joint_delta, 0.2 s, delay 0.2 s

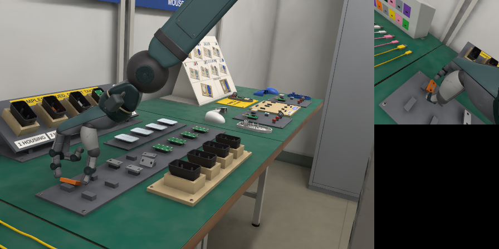R joints 63 72 70 -1 23, 409 -621 27, 25 4 -97, 15 -99 0, 28, tips 15 17 125, 16 76 126, 7 44 74. Torso joints 729. Base. Camera 842 -167 310, -86 -44 -28, -48 88 8

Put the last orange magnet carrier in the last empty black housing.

R500511491496500501t500500500i500500500m500500500 B500500500
